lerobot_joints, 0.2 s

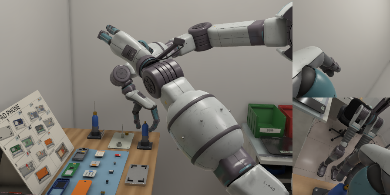R joints 97 43 -105 79 117 -93 -133, 635 -279 98, 0 2 -100, -97 25 0, 42, tips 22 27 153, 34 90 154, 9 89 155. L joints 35 40 -11 125 77 -23 50, 633 106 516, 16 -99 0, -89 -14 -43, 119, tips 21 14 152, 30 -130 154, 6 -130 154. Torso joints 530. Base. Camera 423 1155 630, 14 -95 -27, -99 -15 2
{"right_j1.pos": 97.1, "right_j2.pos": 43.1, "right_j3.pos": -104.8, "right_j4.pos": 79.2, "right_j5.pos": 116.8, "right_j6.pos": -92.9, "right_j7.pos": -133.2, "right_grip.pos": 36, "right_thumb_x.pos": 21.8, "right_thumb_y.pos": 26.7, "right_thumb_z.pos": 153.3, "right_index_x.pos": 33.7, "right_index_y.pos": 89.6, "right_index_z.pos": 154.4, "right_middle_x.pos": 8.6, "right_middle_y.pos": 89.3, "right_middle_z.pos": 154.7, "left_j1.pos": 35.0, "left_j2.pos": 39.6, "left_j3.pos": -11.5, "left_j4.pos": 125.2, "left_j5.pos": 77.3, "left_j6.pos": -22.7, "left_j7.pos": 50.5, "left_grip.pos": 100, "left_thumb_x.pos": 21.4, "left_thumb_y.pos": 13.5, "left_thumb_z.pos": 151.9, "left_index_x.pos": 29.9, "left_index_y.pos": -129.6, "left_index_z.pos": 153.6, "left_middle_x.pos": 5.8, "left_middle_y.pos": -130.1, "left_middle_z.pos": 154.5, "t1.pos": 530.3, "forward.pos": 0.0, "left.pos": 0.0, "turn_left.pos": 0.0}

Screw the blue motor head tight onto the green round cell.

{"right_j1.pos": 99.2, "right_j2.pos": 39.3, "right_j3.pos": -108.4, "right_j4.pos": 80.9, "right_j5.pos": 108.2, "right_j6.pos": -99.2, "right_j7.pos": -149.2, "right_grip.pos": 36, "right_thumb_x.pos": 21.9, "right_thumb_y.pos": 26.5, "right_thumb_z.pos": 153.3, "right_index_x.pos": 33.7, "right_index_y.pos": 89.6, "right_index_z.pos": 154.4, "right_middle_x.pos": 8.6, "right_middle_y.pos": 88.9, "right_middle_z.pos": 154.7, "left_j1.pos": 35.0, "left_j2.pos": 39.6, "left_j3.pos": -11.5, "left_j4.pos": 125.2, "left_j5.pos": 77.2, "left_j6.pos": -22.7, "left_j7.pos": 50.5, "left_grip.pos": 100, "left_thumb_x.pos": 21.3, "left_thumb_y.pos": 13.5, "left_thumb_z.pos": 151.9, "left_index_x.pos": 29.9, "left_index_y.pos": -129.5, "left_index_z.pos": 153.6, "left_middle_x.pos": 5.8, "left_middle_y.pos": -130.0, "left_middle_z.pos": 154.5, "t1.pos": 530.6, "forward.pos": -0.2, "left.pos": -0.2, "turn_left.pos": 0.0}
